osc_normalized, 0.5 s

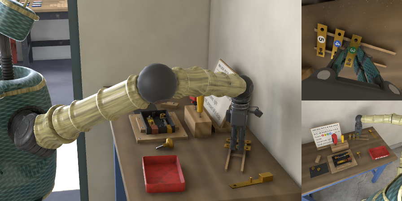R 757 -475 46, 1 0 -100, -72 -69 -1, 24. Base. Camera -382 -1690 852, 49 79 -36, 85 -53 0

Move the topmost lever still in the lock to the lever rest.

[-0.003, 0.001, -0.118, 0.000, 0.000, 0.000, 0.59, 0.000, 0.000, 0.000]
